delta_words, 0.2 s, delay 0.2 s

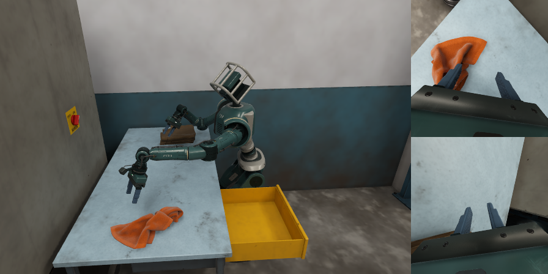R -290 736 1716, -53 79 -31, -68 -62 -39, 35. L -354 737 985, -31 93 -21, -54 1 84, 77. Base. Camera 1686, 0 41 91, 100 1 0

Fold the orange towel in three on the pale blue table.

R right 0 L left 14 down 10 near 10 tipnear 1 cw 1 tipleft 3 close 27 B500500500
